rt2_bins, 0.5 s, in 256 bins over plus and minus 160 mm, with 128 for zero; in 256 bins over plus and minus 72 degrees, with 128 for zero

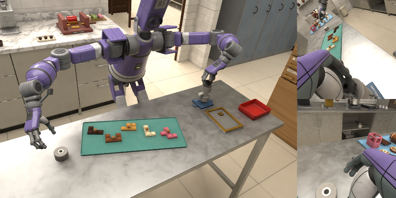R 493 -667 95, 30 36 -88, 76 -65 0, 70, tips 15 4 124, 24 89 126, 7 89 125, -10 40 67. L 478 221 155, 0 1 -100, 4 100 1, 28, tips 15 -26 124, 24 -69 125, 7 -70 125, -10 -40 60. Base. Camera 1281 -691 833, -68 44 -58, 49 87 8

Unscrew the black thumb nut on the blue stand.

0 128 128 128 128 128 128 70 128 128 128 128 128 128 128 128 128 128 128 128 128 128 128 128 128 225 217 127 139 133 129 123 129 128 123 130 128 127 126 128 128 128
